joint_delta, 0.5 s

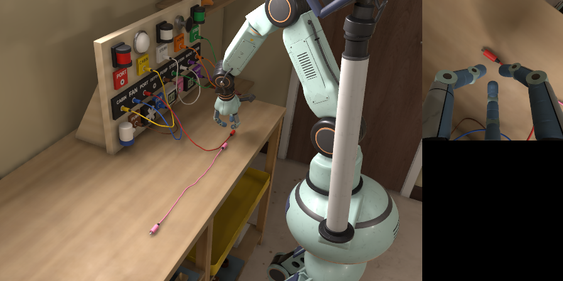R joints 16 21 120 144 -31 103, 386 -198 69, 0 -34 -94, -5 94 -34, 22, tips 0 -19 146, 17 10 146, -16 10 147. Torso joints 283. Base. Camera -104 1043 877, 34 -76 -56, -90 -44 4

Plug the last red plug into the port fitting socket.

R506522501492518523501t500500500i501500500m500500500 B500500500
